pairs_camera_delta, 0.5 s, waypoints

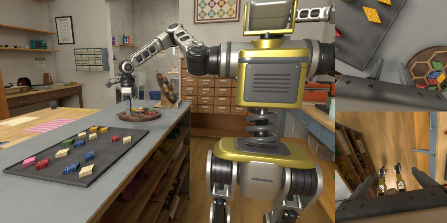R 515 -237 1018, 1 97 24, 96 6 -28, 110. L -186 -1 1007, 1 97 24, -9 -24 97, 41. Base. Camera 313, -1 -97 -24

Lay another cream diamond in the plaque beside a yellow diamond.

R: position x=+0 y=+0 z=+0 rotation rx=+0.1 ry=+0.0 rz=+0.0 | L: position x=-18 y=+44 z=-192 rotation rx=-0.3 ry=-12.1 rz=-3.1 | base forward=+0 left=+0 turn_left=+0.0
